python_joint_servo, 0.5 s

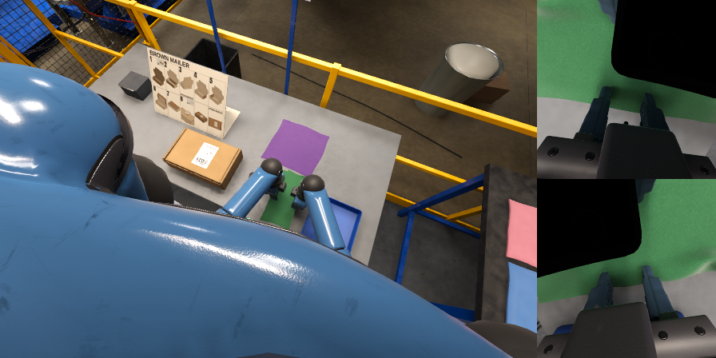R joints -35 3 84 6 -83 -55, 381 25 20, 0 12 -99, 100 0 0, 40. L joints -13 -7 94 7 -86 -78, 382 122 21, 0 -12 -99, -100 0 0, 40. Torso joints 774. Base. Camera 84 24 896, 36 17 -92, 42 -91 0
right.servo_j([-0.617, 0.047, 1.465, 0.100, -1.441, -0.959])
right.gripper.move(0.040)
left.servo_j([-0.218, -0.121, 1.646, 0.115, -1.498, -1.364])
left.gripper.move(0.040)
torso.move(0.774)
base.move(0.000, 0.000, 0.000)

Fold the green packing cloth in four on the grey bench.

right.servo_j([-0.619, 0.054, 1.424, 0.100, -1.407, -0.960])
left.servo_j([-0.217, -0.117, 1.621, 0.116, -1.478, -1.368])
